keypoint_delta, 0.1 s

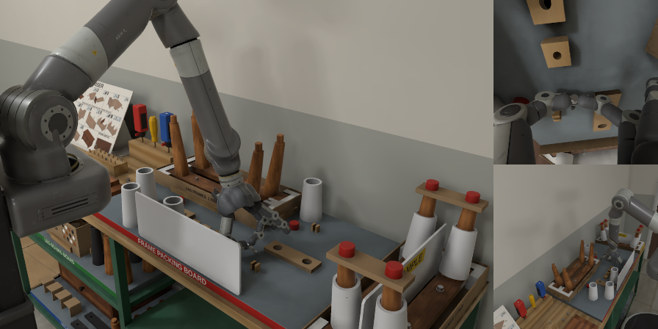R 7 684 1068, 25 95 -17, 77 -9 63, 9, tips 0 -19 158, 30 114 166, 0 13 160, -30 110 168. Base. Camera 1515, 0 39 92, 100 0 0

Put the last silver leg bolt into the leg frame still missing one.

R512479499479504510466509499t500502499i500501499m500497499r500500500 B500500500
